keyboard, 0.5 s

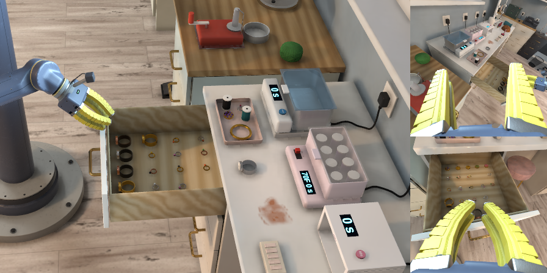R -194 1262 1342, 79 61 -10, -13 1 -99, 15. L -2 986 1768, 53 38 -76, -69 -34 -64, 110. Camera 1478, 5 70 72, 100 -8 0

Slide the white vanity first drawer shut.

R> a73 f55 s29 e2 j2 x1
